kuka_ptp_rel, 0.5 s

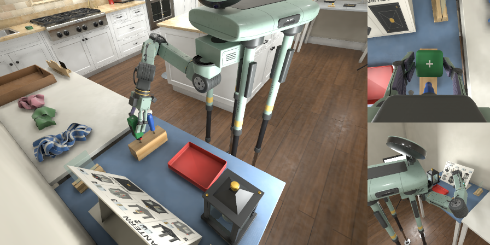R joints 75 106 -71 138 93 -72 53, 631 25 942, 45 13 -89, 28 -96 0, 66. Torso joints 614. Base. Camera 713 711 1505, -32 -68 -66, -87 48 -7

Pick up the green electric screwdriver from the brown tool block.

PTP_REL {A1 -0.96, A2 -0.33, A3 -2.50, A4 -0.22, A5 -2.16, A6 1.14, A7 0.34}
